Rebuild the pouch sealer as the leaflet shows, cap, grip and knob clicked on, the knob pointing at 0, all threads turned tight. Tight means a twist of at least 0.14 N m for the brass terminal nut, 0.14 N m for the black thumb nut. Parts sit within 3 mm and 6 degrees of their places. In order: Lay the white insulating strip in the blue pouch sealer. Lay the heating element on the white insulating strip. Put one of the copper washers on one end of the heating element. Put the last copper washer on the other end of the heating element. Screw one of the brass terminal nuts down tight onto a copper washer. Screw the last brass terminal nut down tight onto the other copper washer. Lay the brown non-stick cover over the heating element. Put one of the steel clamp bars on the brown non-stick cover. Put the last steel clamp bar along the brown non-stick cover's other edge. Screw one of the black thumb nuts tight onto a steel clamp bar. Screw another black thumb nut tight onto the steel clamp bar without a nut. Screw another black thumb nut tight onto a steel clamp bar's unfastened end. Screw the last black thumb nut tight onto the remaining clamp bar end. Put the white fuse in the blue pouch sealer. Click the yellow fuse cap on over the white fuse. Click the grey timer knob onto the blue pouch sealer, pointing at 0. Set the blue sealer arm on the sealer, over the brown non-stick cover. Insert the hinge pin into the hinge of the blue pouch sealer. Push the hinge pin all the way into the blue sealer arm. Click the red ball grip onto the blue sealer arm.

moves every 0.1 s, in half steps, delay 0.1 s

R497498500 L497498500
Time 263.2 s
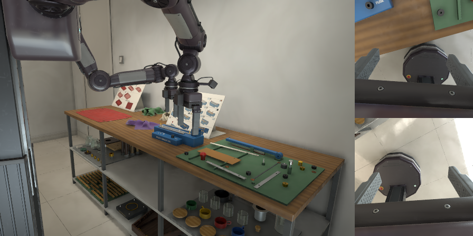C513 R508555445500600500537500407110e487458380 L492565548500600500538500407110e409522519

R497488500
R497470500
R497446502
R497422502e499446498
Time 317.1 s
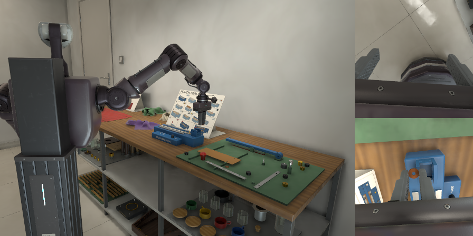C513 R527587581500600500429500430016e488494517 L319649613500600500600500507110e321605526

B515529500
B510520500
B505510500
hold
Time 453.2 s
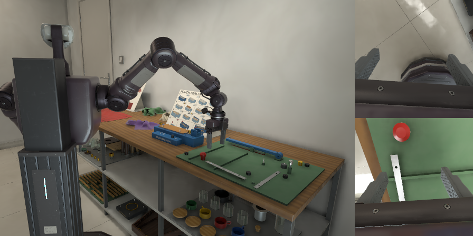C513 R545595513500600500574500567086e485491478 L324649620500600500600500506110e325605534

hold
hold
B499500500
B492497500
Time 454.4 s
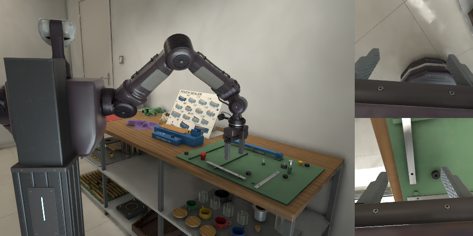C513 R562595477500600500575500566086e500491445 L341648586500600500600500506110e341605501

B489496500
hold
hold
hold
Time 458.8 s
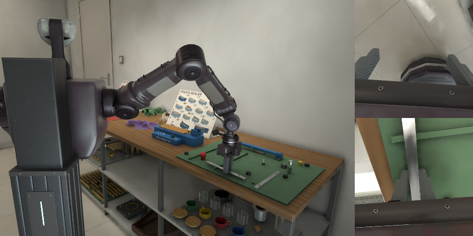C513 R555611486499600501575500566016e508499443 L341649585500600500600500506110e342605498

R491450514
R478450534
R466464559
R457482581498498501500
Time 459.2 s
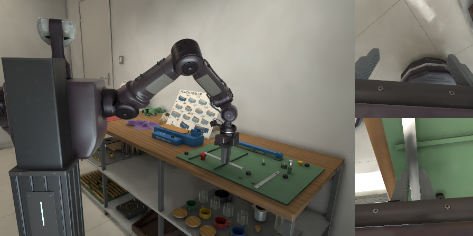C513 R550603493499600502575499566016e506495443 L341649585500600500600500506110e342605498

R452490590
R450488591500498500500
R450486591
R450486591500498500500
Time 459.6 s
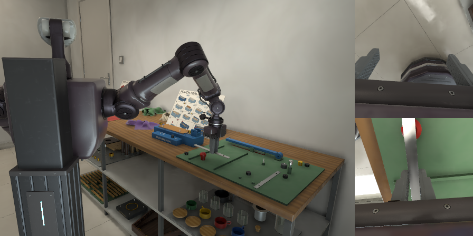C513 R540601513499600501574500567016e511498451 L341649585500600500600500506110e342605498

R450488591500498500500
R452488590
R452488590502498499500
R452488590e520526572
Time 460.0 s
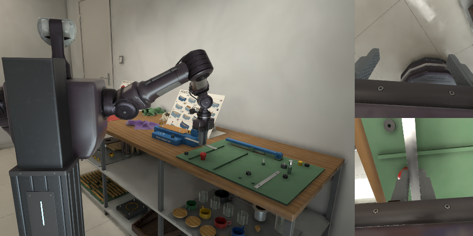C513 R529599534500600501573500568016e517503464 L341649585500600500600500506110e342605498

R450488591500498500500e511514583
R450486591e505512588
R450486591e493504589
R450486591503498500500e477488591
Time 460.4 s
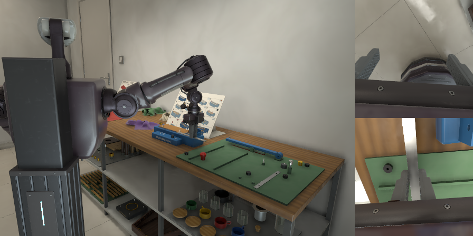C513 R517596556500600500573500569016e517505482 L341649585500600500600500506110e342605498

R450484594503496500500
R448484592
R448486592502496499500
R450486591e446492592
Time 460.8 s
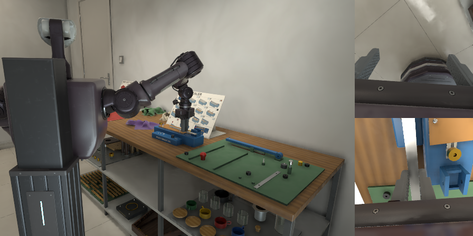C513 R507594574500600500571500570016e507500502 L341649585500600500600500506110e342605498

R450486591e442500590
R452488587500498500500
R456494579
R462502567
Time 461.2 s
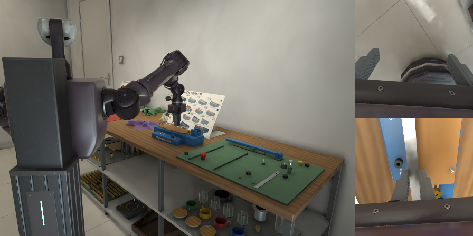C513 R497592593500600499570500571016e494501519 L341649585500600500600500506110e342605498

R477512539503498500500
R491520514
R500514500
R499502498
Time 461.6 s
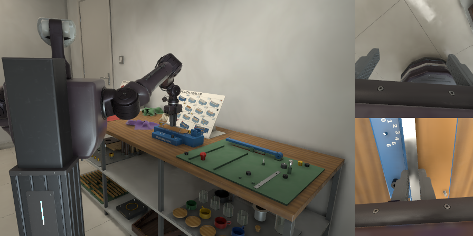C513 R494596599500600500570500572016e490504524 L341649585500600500600500506110e343605498

hold
hold
R498498497500500497500
R496500495502500496500
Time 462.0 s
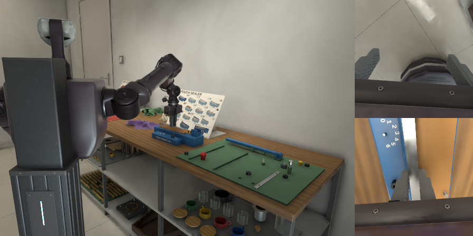C513 R494596599501600500570499572016e490504524 L341649585500600500600500506110e342605498

R496504495
R498508497
R499510498
R499510498
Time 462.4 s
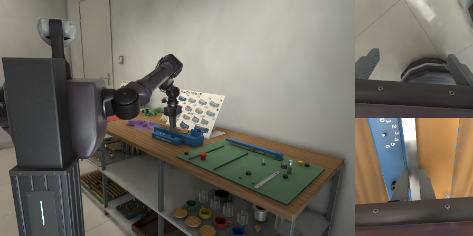C513 R493598599502600501570498572016e491504524 L341649585500600500600500506110e342605498

R498512497
R498514497
R499508498
hold
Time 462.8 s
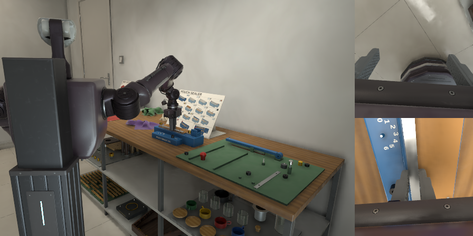C513 R493601599502600501570498572016e491506525 L341649585500600500600500506110e342605498

hold
R498498497500500500510
R498498497500500500509
hold
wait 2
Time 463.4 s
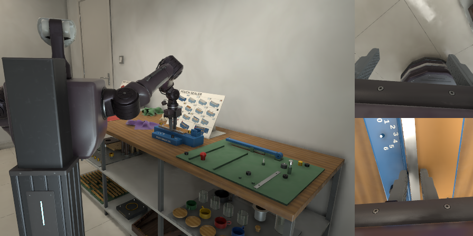C513 R493601599502600501570498572025e491506525 L341649585500600500600500506110e342605498

R500498497
R500488497
R499470498
R501452494
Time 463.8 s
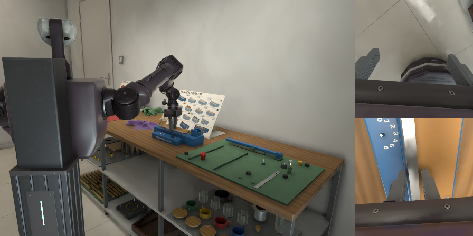C513 R494597599502600501570498572025e491505524 L341649585500600500600500506110e342605498

R507436485500496500500
R525442467500488500500
R550460443500480500500
R566482427500474500500
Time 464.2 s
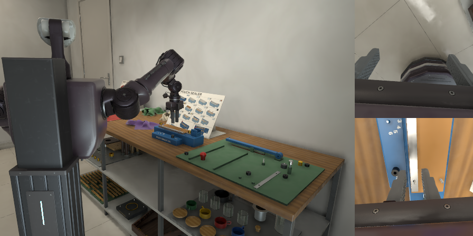C513 R500588592501600501563498578025e494498516 L341649585500600500600500506110e343605498

R571494421500472500500
R570500419499472498500
R568502421497472500500
R568502421497472500500
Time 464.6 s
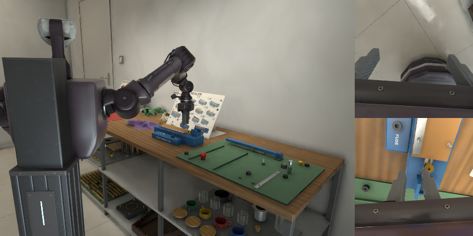C513 R516587576501600501545499589025e505496501 L341649585500600500600500506110e342605498

R568500421499472498500
R569500422499472498500
R568500421500472500500
R569500422500472500500
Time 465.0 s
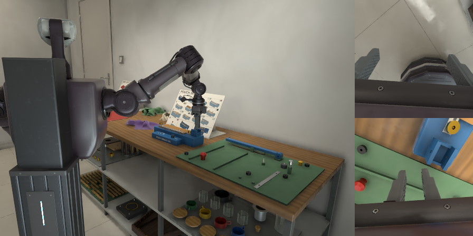C513 R532588559501600501525499597025e511497487 L341649585500600500600500506110e342605498

R568502421499472498500
R570500419499472498500
R571500421499472498500
R569500422499472498500
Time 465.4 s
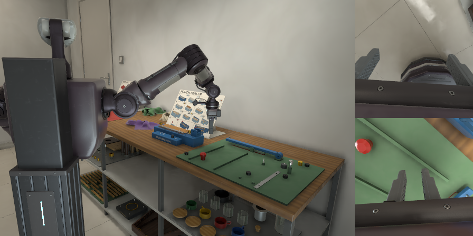C513 R548589542501600501503499600025e512496477 L341649585500600500600500506110e342605498

R568502421497470500500
R570500419499470498500
R569500422500472500500
R569500422500472500500
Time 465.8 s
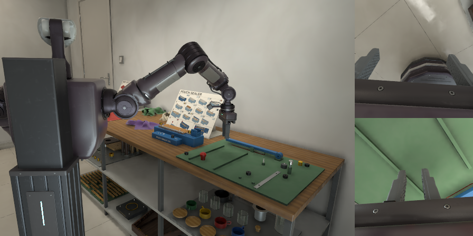C513 R566590523500600501479499598025e512495472 L341649585500600500600500506110e342605498

R569502422499472498500
R569500422499472498500
R568500421500472500500
R568502421500472500500
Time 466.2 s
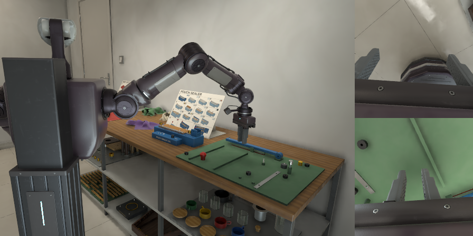C513 R582590507500600500458500591025e513496472 L341649585500600500600500506110e342605498

R568502421499472498500
R569500422499472498500
R568502423500472500500
R564504428500474500500
